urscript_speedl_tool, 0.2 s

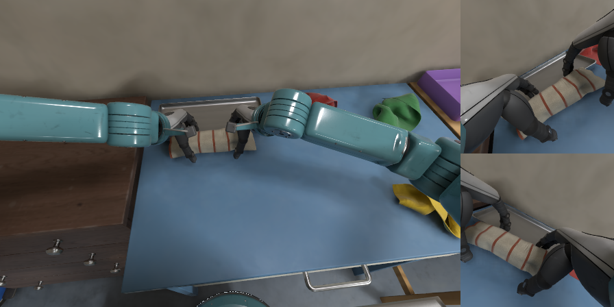R 13 439 362, -31 95 -3, -8 1 100, 84, tips 15 -3 124, 22 96 125, 4 96 126. L -97 439 351, 31 95 2, 8 0 -100, 84, tips 15 3 124, 21 -96 126, 4 -96 125. Base. Head -6 54. Camera 1261, 0 81 58, 100 0 0

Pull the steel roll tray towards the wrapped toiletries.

speedl(in_tool([-0.004, -0.026, 0.000, 0.00, 0.00, 0.00]), a=5) # right
rq_move(33) # right
set_thumb([0.000, 0.000, 0.000]) # right
set_index([0.000, 0.000, 0.000]) # right
set_middle([0.000, 0.000, 0.000]) # right
speedl(in_tool([0.004, 0.027, -0.001, 0.00, 0.00, 0.00]), a=5) # left
rq_move(32) # left
set_thumb([0.000, 0.000, 0.000]) # left
set_index([0.000, 0.000, 0.000]) # left
set_middle([0.000, 0.000, 0.000]) # left
set_base([0.000, 0.000, 0.00])
set_head([0.00, 0.00])
